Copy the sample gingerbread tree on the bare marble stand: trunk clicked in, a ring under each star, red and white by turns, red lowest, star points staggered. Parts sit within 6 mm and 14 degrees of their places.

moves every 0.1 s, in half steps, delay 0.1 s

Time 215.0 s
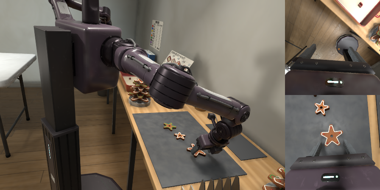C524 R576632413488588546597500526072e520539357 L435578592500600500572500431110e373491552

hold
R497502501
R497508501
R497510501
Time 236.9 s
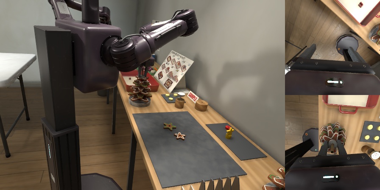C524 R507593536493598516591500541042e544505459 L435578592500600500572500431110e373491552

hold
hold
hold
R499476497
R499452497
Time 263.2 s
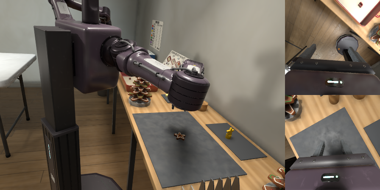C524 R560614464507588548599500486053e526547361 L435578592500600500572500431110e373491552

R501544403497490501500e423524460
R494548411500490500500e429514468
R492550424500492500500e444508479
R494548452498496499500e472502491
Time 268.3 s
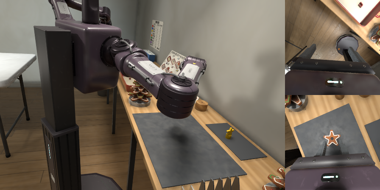C524 R554604465502589546600500495040e531544364 L435578592500600500572500431110e373491552

R480432576
R477436576502498501500
R470440576
R461444575e549438577
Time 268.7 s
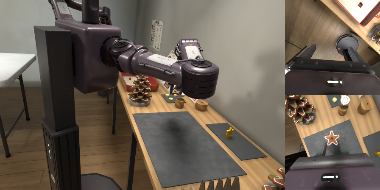C524 R550589482502588547600500496040e546533378 L435578592500600500572500431110e373491552

R451450575e541432582
R442458574
R432466570500498500500
R427472567
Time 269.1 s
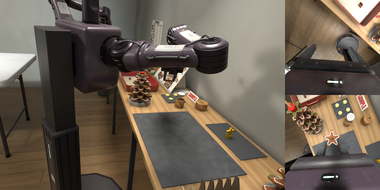C524 R540579499502588547600500496040e554519397 L435578592500600500572500431110e373491552

R424478564
R421482562e502450599
R421482562502498501500e492452599
R424482562
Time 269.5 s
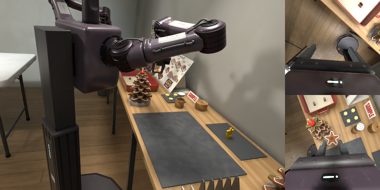C524 R523575514502589546600500497040e555508419 L435578592500600500572500431110e373491552

R426484558
R439490553
R457498548
R476510532
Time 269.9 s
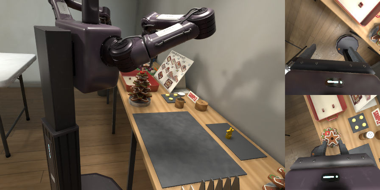C524 R509572528501588547600500497040e551502438 L435578592500600500572500431110e373491552

R489518512
R497514501
hold
hold
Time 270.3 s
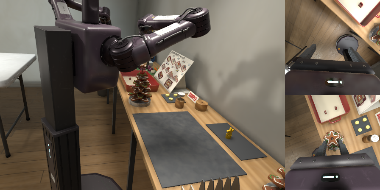C524 R507576531501588547600500497040e551503441 L435578592500600500572500431110e373491552

hold
hold
R501498498
hold
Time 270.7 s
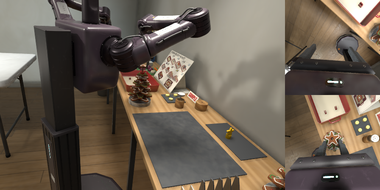C524 R506575532501588547600500498040e551503441 L435578592500600500572500431110e373491552

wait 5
R501498496
hold
hold
R499502494
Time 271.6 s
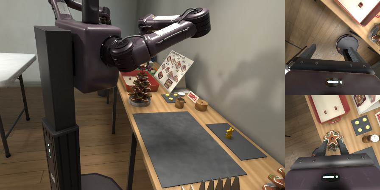C524 R507575531501588547600500498040e551503441 L435578592500600500572500431110e373491552

R500506493
R501508496
R499508497
R499504497
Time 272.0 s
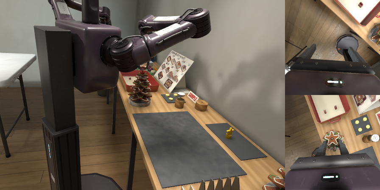C524 R507577531501588547600500497040e551504441 L435578592500600500572500431110e373491552

hold
hold
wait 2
R499504497
R499512497e499500504
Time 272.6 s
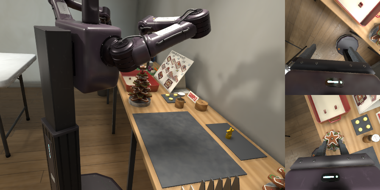C524 R507578531501588547600500497040e551504441 L435578592500600500572500431110e373491552

R499518497
R499522497
R499522497
R499518497500500500513
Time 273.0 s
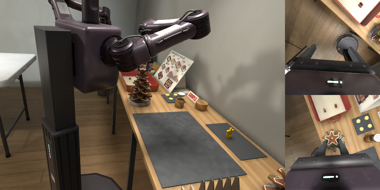C524 R507582531501588547600500497040e552506442 L435578592500600500572500431110e373491552

R501510496
hold
hold
hold
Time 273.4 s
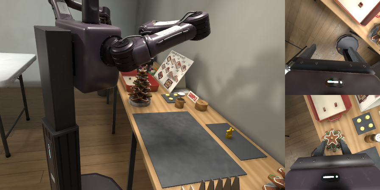C524 R507584531501588547600500497053e552506443 L435578592500600500572500431110e373491552

hold
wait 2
R500480490
R500460478501498498507
R510456451500498500500
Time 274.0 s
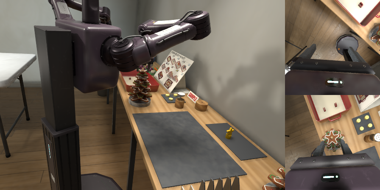C524 R507580529501588547600500498053e552505440 L435578592500600500572500431110e373491552

R525466425497498501500
R553490423496496499500
R579516435496492499500e518534403
R589530445493490500500
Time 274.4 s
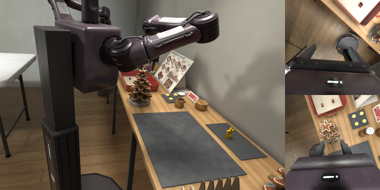C524 R517577514500589545600500502053e555508420 L435578591500600500572500431110e373491552

R590530447493492500500
R588530446493492500500
R589528445493492500500
R589528445494492498500
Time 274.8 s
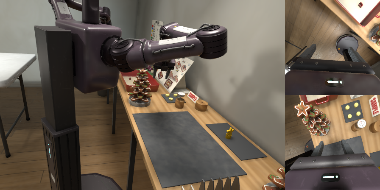C524 R537584503496592540600500508060e556518402 L435578592500600500572500431110e373491552

R589528445492490497500e491524453
R589528445491490499500e491518460
R590528447494492498500e490518472
R587530448494492498500
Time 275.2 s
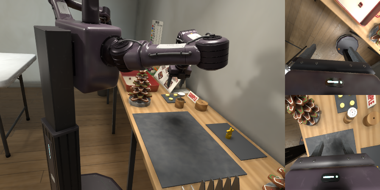C524 R557591491494593535599500515060e553524392 L435578592500600500572500431110e373491552

R588528446492492497500
R589528445492492497500
R588528446492492497500
R588528446494492498500
